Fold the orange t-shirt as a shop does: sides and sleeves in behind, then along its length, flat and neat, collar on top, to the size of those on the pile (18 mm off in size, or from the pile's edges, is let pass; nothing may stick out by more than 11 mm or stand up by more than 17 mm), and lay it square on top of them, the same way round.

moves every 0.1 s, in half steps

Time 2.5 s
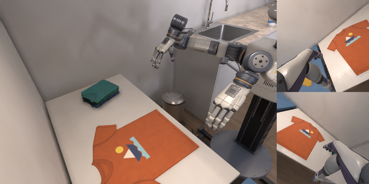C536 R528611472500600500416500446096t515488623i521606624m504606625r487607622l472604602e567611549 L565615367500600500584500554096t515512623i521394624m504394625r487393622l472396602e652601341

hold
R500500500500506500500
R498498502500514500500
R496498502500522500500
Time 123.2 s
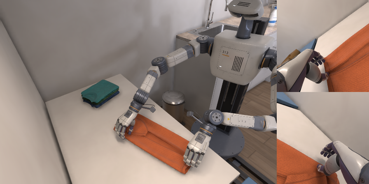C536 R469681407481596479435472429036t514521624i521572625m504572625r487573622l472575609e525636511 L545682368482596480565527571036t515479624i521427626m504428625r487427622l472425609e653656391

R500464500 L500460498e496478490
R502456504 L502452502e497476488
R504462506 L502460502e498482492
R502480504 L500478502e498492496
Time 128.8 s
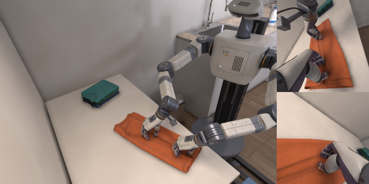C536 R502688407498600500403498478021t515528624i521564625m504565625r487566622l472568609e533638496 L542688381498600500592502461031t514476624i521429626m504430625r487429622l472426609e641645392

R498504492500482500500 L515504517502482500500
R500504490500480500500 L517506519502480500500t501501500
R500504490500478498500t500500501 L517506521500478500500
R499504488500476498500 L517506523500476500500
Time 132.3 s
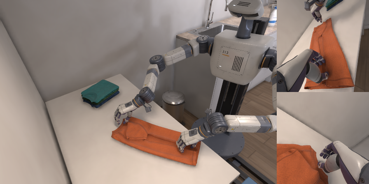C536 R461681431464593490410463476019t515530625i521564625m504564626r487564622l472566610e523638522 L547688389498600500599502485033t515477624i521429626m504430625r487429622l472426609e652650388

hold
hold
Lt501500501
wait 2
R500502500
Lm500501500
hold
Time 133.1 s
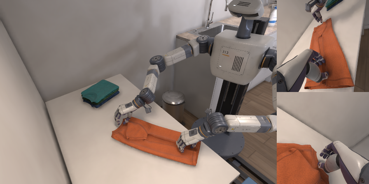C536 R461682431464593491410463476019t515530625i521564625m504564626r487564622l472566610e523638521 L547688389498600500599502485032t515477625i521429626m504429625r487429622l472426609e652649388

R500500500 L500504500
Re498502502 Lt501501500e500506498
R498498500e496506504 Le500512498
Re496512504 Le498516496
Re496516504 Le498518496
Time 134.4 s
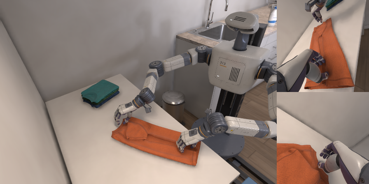C536 R461681431464593491410463476019t515530625i521564625m504564626r487564622l472566610e521649523 L547688389498600500599502485032t515477624i521429626m504430625r487429622l472426609e651660385

Re498512502 Le498514498
L500506500
Lt501500500
hold
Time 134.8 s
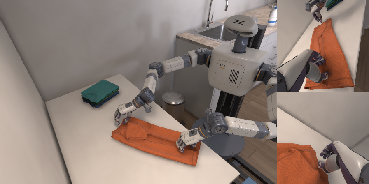C536 R461681431464593491410463477019t515530625i521564625m504564626r487564622l472566610e520650523 L547688389498600500599502485033t515477624i521429626m504429625r487429622l472426609e650662385

hold
R500508498t500501500i500499500 Lm500500501
R498512498i500499500m500499500r500499500l500499500
R498516496i500499500
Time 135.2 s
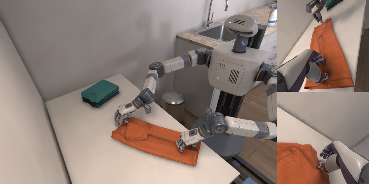C536 R460683431464593491410463476017t515531625i521563625m504563626r487563622l472565610e521651522 L547688389498600500599502485033t515477624i521429626m504429626r487429622l472426609e650662385

R496516496498500500500t500501500r500499500l500499500
R498516496i500499500m500499500
R498516498t500501500r500499500l500499500 Lm501500500
R498514498i500499500m500499500 Lt501500501
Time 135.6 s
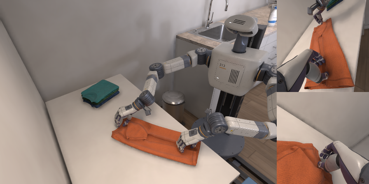C536 R460686430464593490410462477015t515532625i521562625m504562626r487562622l472564610e521652522 L547688389498600500599502485033t515477624i521429626m504430626r487429622l472426609e650662385

R498512498
R498508498
L500506500m500500499
Lm499500499
hold
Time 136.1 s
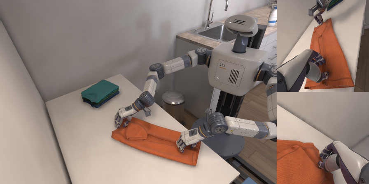C536 R460687430464593490410462477015t515532625i521562625m504562626r487562622l472564610e521653522 L547688389498600500599502485032t515477625i521429626m504430625r487429622l472426609e650661385

Rt499500500
hold
hold
R498502498 Lt500500499m500500501
hold
Rt500501500
R500502500
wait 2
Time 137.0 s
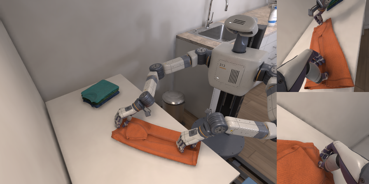C536 R460687430464593490410462477014t515533624i521562625m504562626r487562622l472564610e521653521 L547688389498600500599502485033t515477624i521429626m504430626r487429622l472426609e650662385

Lt501500501
Rt500499500
R498504500
R498506498
R498506498 Lt501500500m501500499
R498506498 L500504500
Rt500498500
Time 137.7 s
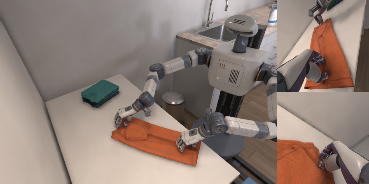C536 R460687430464593490410462477013t515534624i521562625m504562626r487562622l472564610e521653521 L547688389498600500599502485032t515477624i521429626m505430625r487429622l472426609e650662385

R494506498500498500500 L498506502500498500500
R490506496500496500500 L498506508m499500501
R486506495500494502500t500497500 L497504514500496500500
R482504491500494502500 L495504518
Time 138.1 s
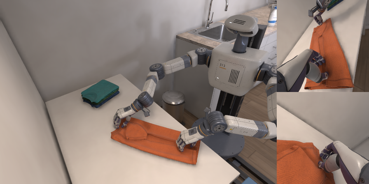C536 R458687429463592489411462474013t515533623i521562625m504562626r487562622l472564610e521653521 L547688391498600500599502487032t515477624i521429626m504430625r487429622l472426609e650662385

R482502491500492502500t501497501 L495506520500496500500
R479502489498492502500 L495506522500494500500
R479500489498492504500 L495506524500494500500t502500500
R479500487498490504500 L495506524502494498500
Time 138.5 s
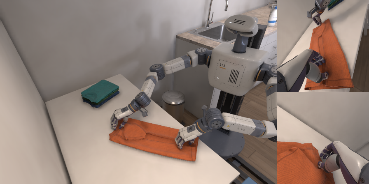C536 R454687427462592486414460470015t515531624i521562625m504562626r487562622l472564610e522653520 L546688395498600499600502491032t514477624i521429626m504430625r487429622l472426609e649662386

R479500485500490504500 L495506526502494498500
R477500485498490502500 L493504528500494500500m501499500
R479498483498490504500t500500501 L493504530500492500500
R481498483498490504500 L493506530500490500500
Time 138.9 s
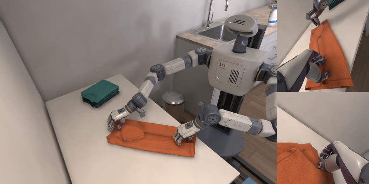C536 R450686423461591483417458464016t515530625i521562625m504562626r487562622l472564610e522653518 L545688400499600500600501496032t515477624i521429626m505429625r487429622l472426609e648663386

R483502481498488504500t499501500 L495506530500486500500
R483504481498488504500t499502499 L495504532500486500500
R485504483498490502500 L495504526502488500500
Lm499500500
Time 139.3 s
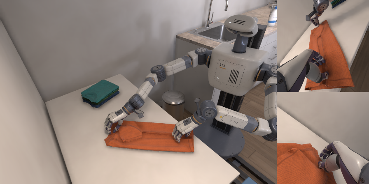C536 R447687419461590479421456458014t515532624i521562625m504562626r487562622l472564610e523653514 L544688406498600500600502505032t515477624i521429626m505429625r487429622l472426609e646663388

L498504504
hold
hold
R498502498500500502500 L500504502500498500500
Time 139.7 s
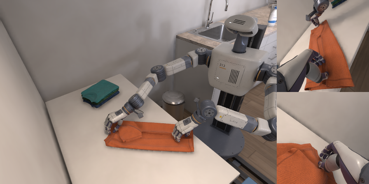C536 R447687419461590479421456458014t515532624i521562625m504562626r487562622l472564610e523653514 L544688406499600500600501505032t515477624i521429626m504429625r487429622l472426609e646663388

R494504492500496502500 L499504512500494500500
R489506482498490502500 L495504524500488500500
R487506479498488504500t501500500 L493504532500484500500
R489506478498488504500 L494504534500484500500t502500501
